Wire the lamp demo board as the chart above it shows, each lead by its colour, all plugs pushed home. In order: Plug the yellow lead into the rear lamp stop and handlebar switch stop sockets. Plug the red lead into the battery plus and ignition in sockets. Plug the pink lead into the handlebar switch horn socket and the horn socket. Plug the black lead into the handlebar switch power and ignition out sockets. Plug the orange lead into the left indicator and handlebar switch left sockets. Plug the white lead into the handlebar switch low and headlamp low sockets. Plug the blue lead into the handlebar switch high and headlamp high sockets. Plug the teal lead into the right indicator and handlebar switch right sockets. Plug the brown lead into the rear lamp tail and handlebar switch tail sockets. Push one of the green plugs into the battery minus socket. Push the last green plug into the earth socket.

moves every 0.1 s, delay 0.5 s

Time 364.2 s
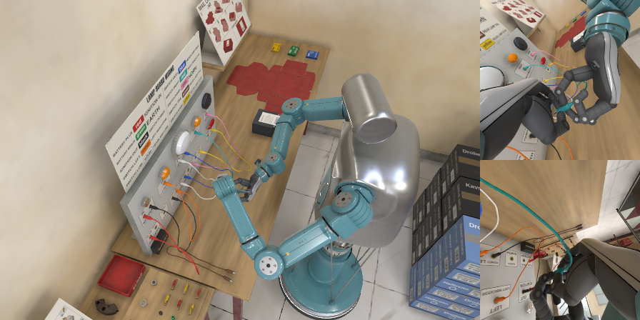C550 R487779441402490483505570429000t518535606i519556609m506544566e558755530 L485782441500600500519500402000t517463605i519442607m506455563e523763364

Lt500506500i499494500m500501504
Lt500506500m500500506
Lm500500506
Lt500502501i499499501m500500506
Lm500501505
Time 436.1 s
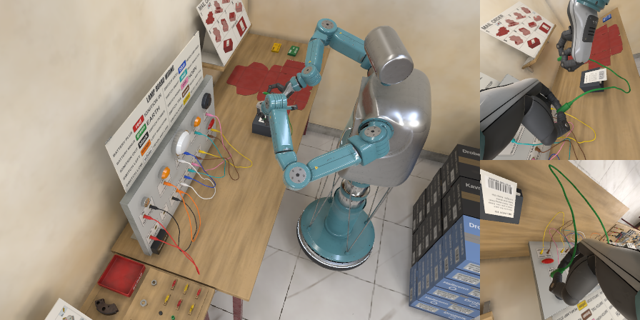C550 R528752557414518547478571433001t518535606i518556608m506545562e595709615 L522757517500600500537501407000t518464605i519443607m507455563e548742433

hold
hold
B500502500
B501508500
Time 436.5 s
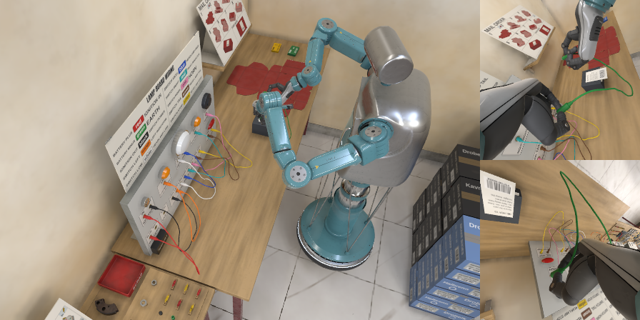C550 R528752557414518548478571433001t518535606i518556608m506545562e595709615 L520755515500600499536500407000t518464605i519443607m507455563e548741433

Rt501517491i505481484 B502515500
B503521500
B504528500
B505535500
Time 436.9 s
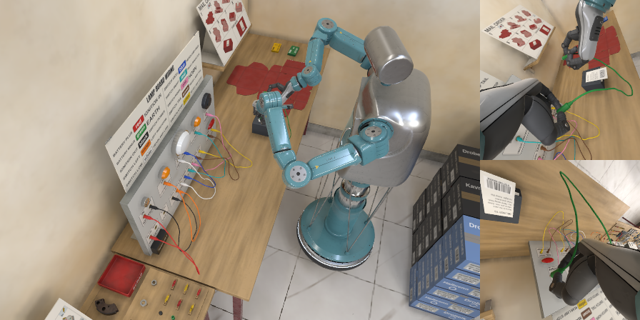C550 R528751557414518548478571433001t518535606i518556608m506545562e595709615 L520754515500600499536500407000t518464605i519443607m507455563e548741433

B506540500
B507545500
B507551500
B508556500
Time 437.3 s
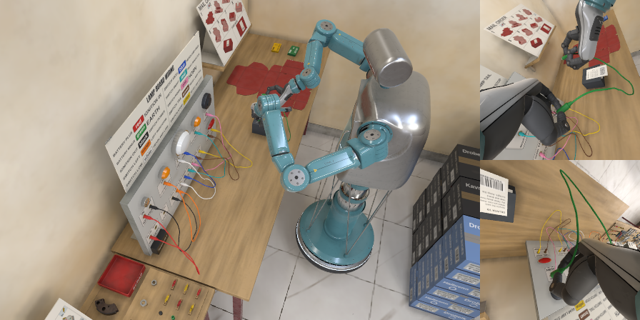C550 R524752551414518548478571433001t518535606i518556608m506545562e591709606 L517754508500600499536500407000t518464605i519443607m507455563e544741425

B508559501
B509562501
B509565500
B510567500
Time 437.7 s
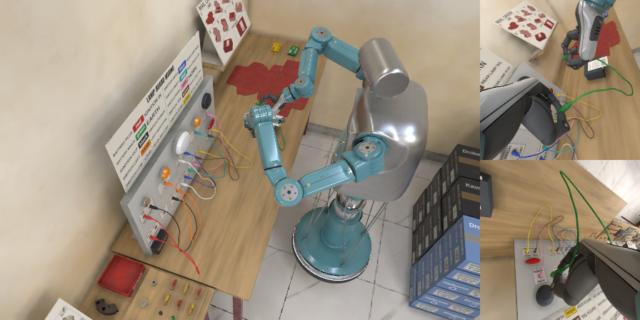C550 R516752533414518548478571433001t518535606i518556608m506545562e581709588 L508754491500600499536499407000t518464605i519443607m507455563e535741407

B510568500
B510569500
B509569500
L500500500 B509568500
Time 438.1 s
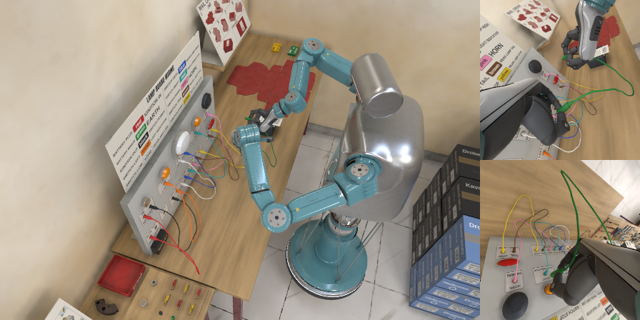C550 R503751508414518548478571433001t518535606i518556608m506545562e569709563 L496754466500600499536500407000t518464605i519443607m507455563e522741381

R500500500 B509566500
B509564500
B509561501
B509557501
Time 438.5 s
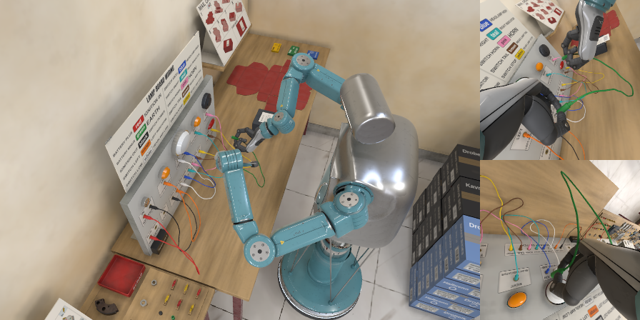C550 R489752480414518548478571433001t518535606i518556608m506545562e555709535 L482755438500600499536500407000t518464605i519443607m507455563e508741353

B508553500
Lt502488494i503514491 B507548500
B506543500
B505537500
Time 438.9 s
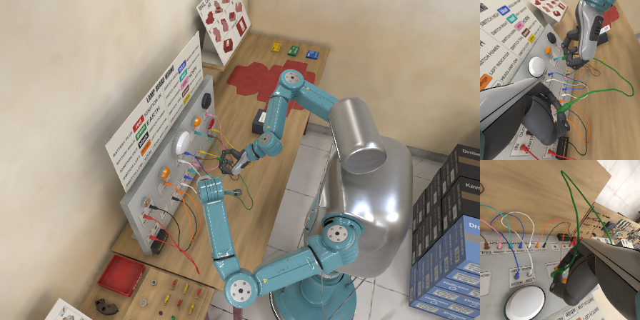C550 R476752453414518548478571433001t518535606i518556608m506545562e542709508 L469755411500600499536500407000t518464605i519443607m507455563e495741326

B504531500
B503524500
B502518500
B502511500
